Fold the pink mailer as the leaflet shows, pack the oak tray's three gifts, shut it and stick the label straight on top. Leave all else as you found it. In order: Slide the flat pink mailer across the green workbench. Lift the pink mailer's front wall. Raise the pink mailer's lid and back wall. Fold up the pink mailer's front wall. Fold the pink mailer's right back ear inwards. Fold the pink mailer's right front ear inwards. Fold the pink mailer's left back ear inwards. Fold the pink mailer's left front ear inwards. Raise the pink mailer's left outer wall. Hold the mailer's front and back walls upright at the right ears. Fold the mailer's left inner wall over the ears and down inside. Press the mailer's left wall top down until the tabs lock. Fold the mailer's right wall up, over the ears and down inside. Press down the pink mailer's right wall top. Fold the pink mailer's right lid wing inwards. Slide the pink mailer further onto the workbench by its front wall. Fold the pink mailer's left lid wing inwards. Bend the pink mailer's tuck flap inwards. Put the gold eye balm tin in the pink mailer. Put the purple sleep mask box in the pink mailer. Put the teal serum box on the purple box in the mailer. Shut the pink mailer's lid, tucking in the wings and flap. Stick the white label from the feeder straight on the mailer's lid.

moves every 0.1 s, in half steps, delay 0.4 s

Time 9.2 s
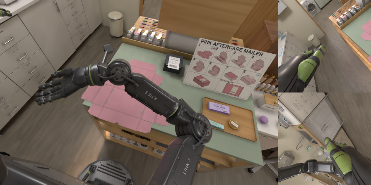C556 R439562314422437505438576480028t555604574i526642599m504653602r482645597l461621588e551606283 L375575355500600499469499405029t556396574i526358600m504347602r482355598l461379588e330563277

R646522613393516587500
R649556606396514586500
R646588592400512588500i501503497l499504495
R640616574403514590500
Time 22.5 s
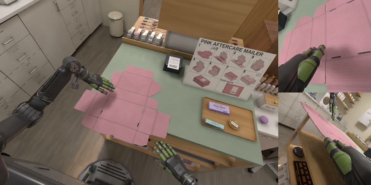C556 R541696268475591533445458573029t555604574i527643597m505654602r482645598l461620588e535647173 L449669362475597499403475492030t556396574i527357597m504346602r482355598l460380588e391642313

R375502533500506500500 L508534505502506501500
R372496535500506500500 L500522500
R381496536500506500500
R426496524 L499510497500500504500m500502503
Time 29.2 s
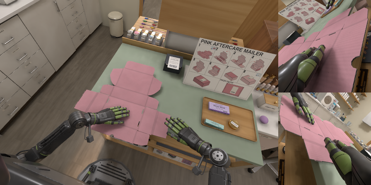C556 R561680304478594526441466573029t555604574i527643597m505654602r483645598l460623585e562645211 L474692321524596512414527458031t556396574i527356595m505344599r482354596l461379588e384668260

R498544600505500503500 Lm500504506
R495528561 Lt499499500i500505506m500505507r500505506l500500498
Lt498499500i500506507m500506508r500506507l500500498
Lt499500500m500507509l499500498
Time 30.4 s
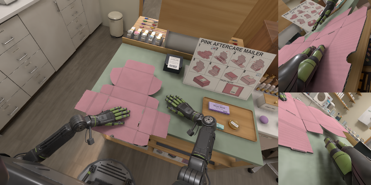C556 R565691340475592530442461572029t555604574i527643597m505654602r483645598l460623585e557644249 L475694321529595515415532458033t555396574i527354593m504343597r482353594l460377583e383668258

Li500508508m500512512r501508508l500502502
R483500515500502500500 Lt499500500i500508508m500511511
R461504539500508500500 Lm500512512
R446504556501510498500 Li500508509m500512512
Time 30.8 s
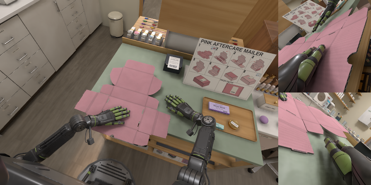C556 R565691340475592530442461572029t555604574i527643597m505654602r483645598l460623585e557644248 L475693321529594516415533459031t556396574i527356596m504345600r482355597l460376583e383668258

R444504559501510498500
R446500556503510499500
R450496553507510500500 Li499509509m500513513
R459482543514506500500
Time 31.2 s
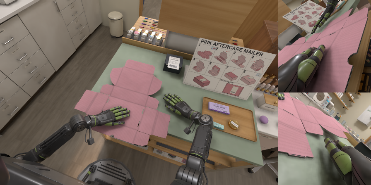C556 R560692346476592531445461574029t555604574i527643597m505654602r483645598l460623585e553646251 L475693321529594516415533459030t555396574i527356596m504345600r482355597l460377585e383668258

R470464529524500499500 Li499509508
R483446508524490499500 Lm500513513
R490432489516478501500i500501499
R495426471502466501500 Lm500514513
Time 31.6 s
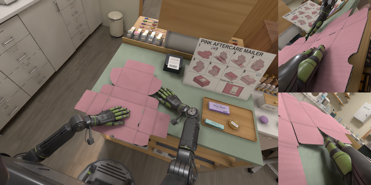C556 R549692358478591535450459576029t555604574i527643597m505654602r483645598l460623585e547648256 L475693321530594516415533459030t555396574i527356597m504346601r482355597l460377585e383668258

R495430459487456499500i500502498 Li500509509
R494438449477450495500
R492450441475450491500i500500499 Lm500514513
R489464431472452492500i501499501 Li499509509r501506507
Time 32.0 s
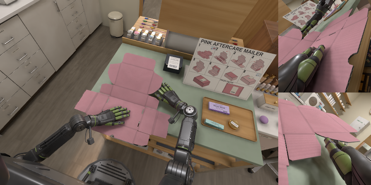C556 R546680358474585545442449564029t555604574i527643598m505654602r483645598l460623585e549647255 L475693321530594516415534459030t555396574i527357597m504346601r482356598l460377585e383668258

R482478423468456494500i503500499 Lm500514513
R480492419464466496500i504502497 Li499509509
R478504415462476500500 Lm500514514r501505506
R478514415463484503500i505500499e514510471 Lr501506506
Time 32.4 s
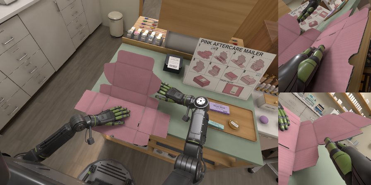C556 R544669346466592521421461546029t555604574i524643598m505654602r483645598l460623585e556637260 L475693321530594516415534459029t555396574i527357597m505346601r482356598l460377585e383668258

R480518419467492500500i505500500 Lr501508508
R483520430472496499500t499501500
R482516442478498501500i505499500 Li499508509r501506506
R488510459486500500500t500501499i504499501 Lr501505505
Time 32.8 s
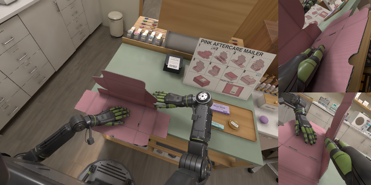C556 R541668328466593489411472537030t555604574i525645595m505654602r483645598l460623585e559636257 L475693321530594516415534459029t555396574i527357597m505346601r482355598l460377585e383668258

R493506477491500499500i502497504 Lr501504504
R496504491t501499500 Li499507507m500513513
Rt501499500i500497504m501499501 Li499508508
Rt500500501 Lm500513513
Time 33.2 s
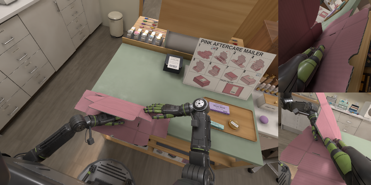C556 R538672313466589471411479540030t555604574i528645593m504654602r483645598l460623585e561640248 L475693321530594516416534459029t555396574i527357598m504346602r482356599l460377585e383668258

Ri500498503 Li499507507m500514513
Ri499497503m501498502 Lr501505504
Ri499497504
Rm502498502 Li499508508
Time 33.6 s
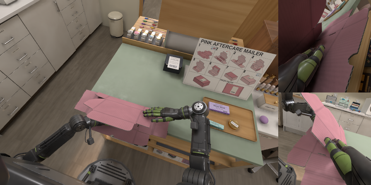C556 R537673311466589468411480541031t556604574i529645595m504654601r483645598l460623585e561640248 L475693321530594516415534459030t555396574i527357597m504346601r482355598l460377585e383668258

Ri499497503 Lm500515514r501506506
Ri499498502
Ri499498502 Lr501505506
Ri499498502m501499502 Lr501505506
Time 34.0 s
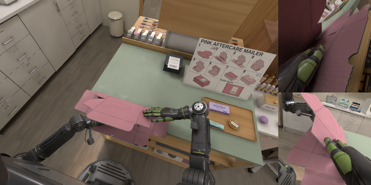C556 R537673311466589469411480540030t556604575i528644596m504654601r483645598l460623585e561640248 L475693321530594516415534459030t555396574i527356597m504346601r482356597l460377585e383668258

R503490528510500499500 Lr501506506
R514476572526500500500 Lm500515514r501504505
R523470599539504498500i499498502m500499500
R528472598543512496500m499501499
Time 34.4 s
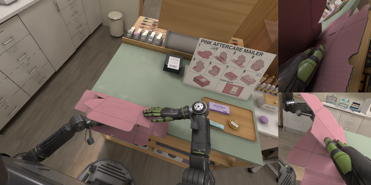C556 R537673311466589469411480540029t556604575i527643597m504653602r483645598l460623585e561640248 L475693321530594516415534459030t555396574i527357597m504346601r482356598l460377585e383668258

R536480577541522495500i500501499
R550486553536530495500i500502498m499501499 Lr501504504
R563494523527540495500i501502498 Lm500516514
R573498496515548498500
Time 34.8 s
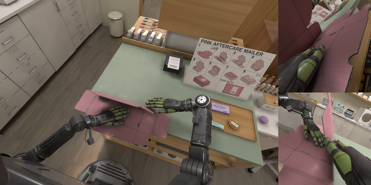C556 R542668329465594492412471538028t556604575i526641599m505652603r483645598l460623585e559636257 L475693321530594516415534459030t555396574i527357597m504346601r483355598l460377585e383668258

R558498487508538498500
R526498493 Lm500516515
Li500507507
R498498503500500500500
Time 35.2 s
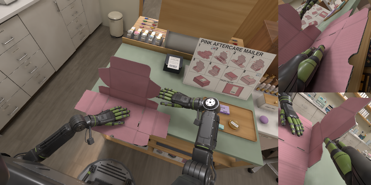C556 R555667336470594519424465555029t556604575i527643597m504653602r483645598l460623585e562638249 L475693321530594516415534459029t555396574i527357597m504346601r483356598l460377585e383668258

Lr501503504
R500498481498498499500 L492524495
R504498437496494495500 L492508495
R508498397494490491500 L492492495r500503503
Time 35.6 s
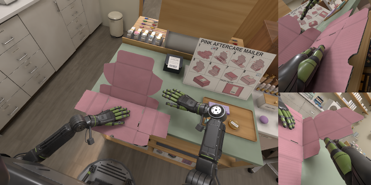C556 R558667336472593523428464560029t556604575i527643597m504653602r483645598l460623585e562639246 L475693321530594516415534459030t555396574i527357597m505346601r483355598l460377585e383668258

R507496379493488489500e530492396 L492482495r500503503
R503496379492488490500e527484394 L486468500492506516500r500500499
R499502381493490493500 L470444514488522530500i500501501m500512510r500498497
R489514387496498495500 L462430526487536539500i500495495m500505504r500497497e513474636
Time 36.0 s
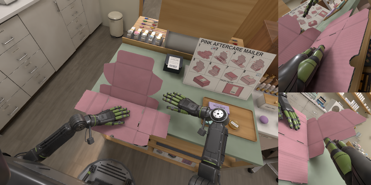C556 R560667324475595519425468558029t556604575i527643597m504653602r483645598l460623585e565640235 L475691321528595514415531458027t555396574i527360600m504349605r483357600l460377585e384668259

R475526397500508500500e469518388 L473430532489542536500i500494494m500497498r500498498e523464635
R462540403500514504500e436546396 L486440534494544529500i500495495m500488490e532458622
R451554401503522507500e412548388 L506448539499548521500m500488488e541454608
R444562401505528508500 L523454545504554512500i500499499m500492492
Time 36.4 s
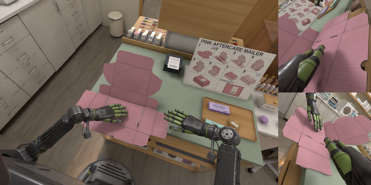C556 R560668298480597515420475555029t556604575i527643597m504653602r483645598l460623585e569637211 L470681323512599506406513470019t555396574i526362602m504362616r483356598l460377585e385665275

R459544429503522507500 L539458551506558506500m500496495
R483516470 L548464551508558503500m500498498
R497502498 L535476539504540500500
L514490518
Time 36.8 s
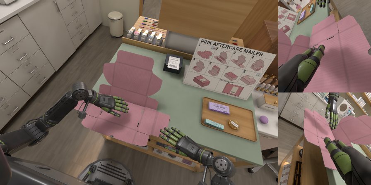C556 R551678278478595521431470566029t556604575i527643597m504653602r483645598l460623585e551646187 L470670332497600504400497505028t555396574i526357597m504349604r483356598l460377585e393656298

L501498503501502498500
hold
hold
hold
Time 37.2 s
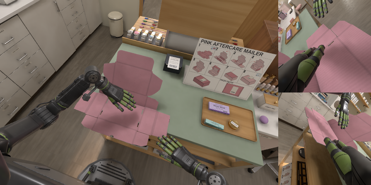C556 R549681274478595522434469569029t556604575i527643597m504653602r483645598l460623585e547647182 L478666340497600508406495534029t555396574i526357597m504347602r483356598l460377585e402647310

R500498500
R501496498 L497500501
R499496497
hold
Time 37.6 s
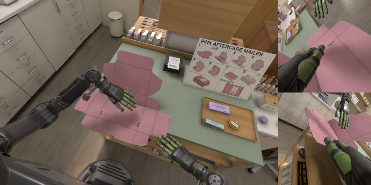C556 R549681274478595522434469568029t556604575i527643597m504653602r483645598l460623585e547647182 L477665339498600508406495533029t555396574i526357597m504347602r483356598l460377585e402647309

hold
hold
L498500499t502501501i500501501
Lt516514509i499507508m500504505r500501501
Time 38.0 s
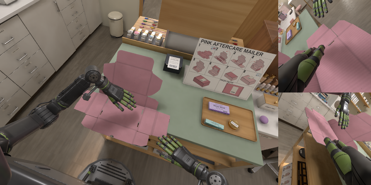C556 R549680274478595522434469568029t556604575i527643597m504653602r483645598l460623585e547647182 L477666340498600508406495533029t555396574i526357597m504347602r483356598l460377585e401647309

Lt523541526i497520518m500518514r501508508l502502503
Lt506570542i496528522m500531519r502516514l505508509
Lt466587541i496527517m500534515r504531520l509515515
Lt445574524m500524509r503522513l510517514
Lt452545506i499509504m500516503r502515507l506510508
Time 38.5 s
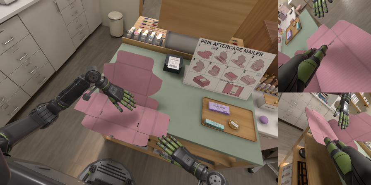C556 R549681274478595522434469568029t556604575i527643597m504653602r483645598l460623585e547647182 L477666340498600508406495533037t571411584i525365606m504353609r483358600l460378586e401647309

Lt475522497m500508501r501509503
Lt490509498l501500500
R494504494502502501500 L496510502t496504498
R486518484505504503500 L490542508
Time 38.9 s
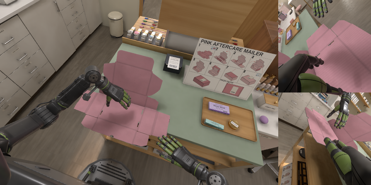C556 R549681274478595522434469568029t556604575i527643597m504653602r483645598l460623585e547647182 L477666340498600508406495533096t526504626i521392623m504390625r487386619l471396602e401647309

R480532476507506504500 L488566511t499499500
R476538471507508504500 L491562506
R476538471506508506500 L496542502502500501500
R478538472506508506500 L497520501
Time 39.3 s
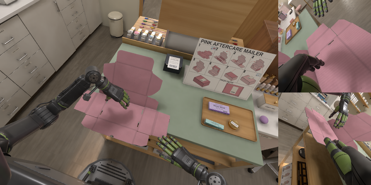C556 R548682273477594524435467569029t556604575i527643597m504653602r483645598l460623585e545647181 L477670341498600508406495533096t516513622i521394624m504393625r487393621l472396602e400648308

R482532479507506504500 L496518500
R489516491 Lm499500502
hold
hold
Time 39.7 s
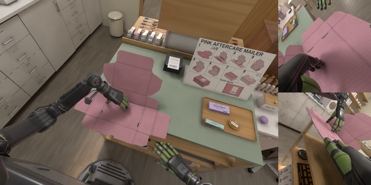C556 R543691267475592530441461571029t556604575i527643597m504653602r483645598l460623585e534650175 L476677342500600509406497533096t515512623i521394624m505394624r487393621l472396602e399650306

Lm499499502
hold
R501500503 Lm499499502
R502500504
L497518501
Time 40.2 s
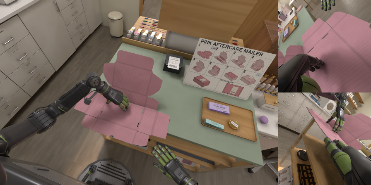C556 R541693265474591532442459571029t556604575i527643597m504653602r483645598l460623585e531650174 L476677342501600509406498534096t515512623i521394624m504394625r487393621l472396602e399651306

L497518501499500509500
Lm498498502
hold
R495512504501502503500 L497520501
R483546508504502505500 L497528501
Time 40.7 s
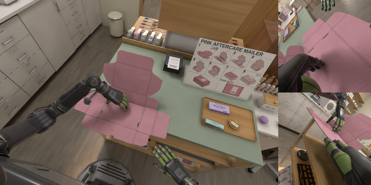C556 R542693266474591532442459571029t556604575i527643597m504653602r483645598l460623585e531650175 L476677342501600508406498534096t515512623i521394624m504394625r487393621l472396602e399651306

R465566514507502507500 L497532501
R442558520507504504500 L497532501
R419538527505504503500 Lm499497501
R400516531502504501500 Lm499496501
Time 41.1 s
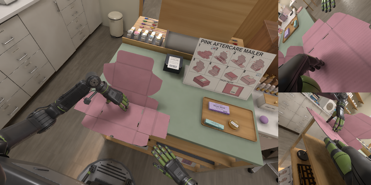C556 R540697266473590533444457571029t556604575i527643597m504653602r483645598l460623585e529652176 L476677341502600508406499534096t515512623i521394624m504395626r487393621l472396602e399651306

R388504536500504500500
R385496536500504500500e449500491
R389492534500504500500e464496489 Lm498496501
R397484528499504502500e482494487
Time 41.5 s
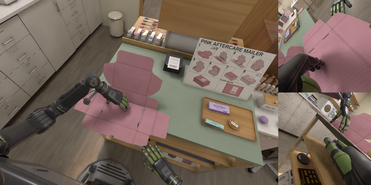C556 R523706271471588537447453570029t556604575i527643597m504653602r483645598l460623585e517656177 L476678342503600508406500534096t515512623i521394624m504395625r487393621l472396602e399651305

R410472523498502503500e493494489
R424458516495500504500e504492490
R439442511492498505500e497498498
R458428514489498507500e491508511
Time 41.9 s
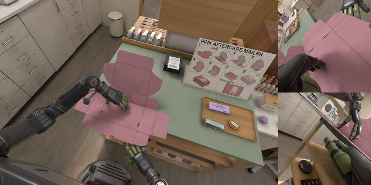C556 R499704278473589538449454572029t556604575i527643597m504653602r483645598l460623585e509656175 L476678342504600508406501534096t515512623i521394624m504394625r487393621l472396602e399651305

R477422526485500505500r500502498e511520531
R499426542484500499500e530534561
R520438558485500490500e530544587
R537456566485500483500e527544604
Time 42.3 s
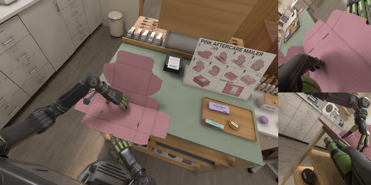C556 R485693280470590532450457575029t556604575i527643597m504653602r482644598l460622586e508656175 L476678342504600508406501534096t515512623i521394624m504394625r487393621l472396602e399651305

R546472567485502479500 Lm502499501
R548490559488506478500l498504495 Lt500501500m502500502
R547504549489508479500r497502497l497503495 Lm503501502
R541512536491506485500r496502497l498502497 Lm503502503
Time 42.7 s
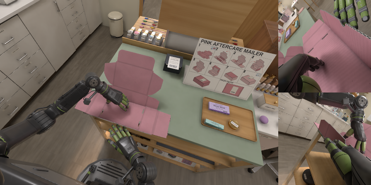C556 R488681289475595520448470580029t556604575i527643597m504653602r484644599l462620588e513664192 L476678342503600509406500533096t515512623i521394624m501391625r487393621l472396602e399651305

R533514526492506490500r495501497l500500501 Li500501501m504503503
R523512517494504494500r495499501l500499502 Lm504504503
R516512512r491498501 Li499501500m505505502
Rr489498501l500499501
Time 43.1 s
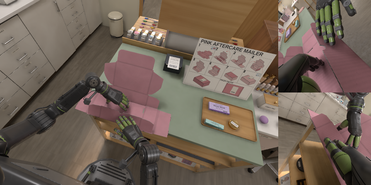C556 R496680299490599513447483583029t556604575i527643597m504653602r487647595l460624583e519668207 L476678342503600509406500533096t515512623i521393624m501390625r487393621l472396602e399651305

R512510507494506498500m496499501r488496504 Lm506506502
Rm495499501r488499501l500499501 Li500498499m506506502
Rm494499501r489497504 Li500497499m506506502
Li500496499m507507502
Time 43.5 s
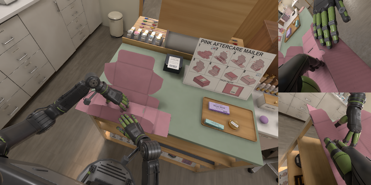C556 R498681300492599514446484583030t556604575i527643597m508654601r489647593l460624584e520668208 L477678342503600509405500533096t515513623i521397625m501391625r487393621l472396602e399651305

R512510507491506499500m494499501r489496504
Rm494499501r488496504 Li500497499m508508503
Rm494499501r488496505 Lm508509503
R508508503493506500500m493499501r487495506 Lt500499500m508510503
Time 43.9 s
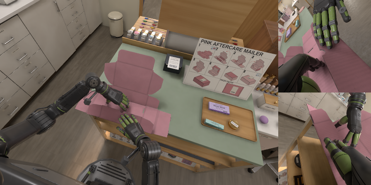C556 R498681300492599514446484583029t556604575i527643597m507654602r487648593l460623585e520668208 L477678342503600509405500533096t515513623i521396625m501391624r487393621l472396602e399651305

R483502478500504512500r486495506e478498467
R460498451506498525500r486494507e468490428 Li500501500m508511503
R457500433509494527500m501500500r492493507e472478402 Lm507511503
R475506427511494524500m504501499r496495505 Lt499500500m506512504
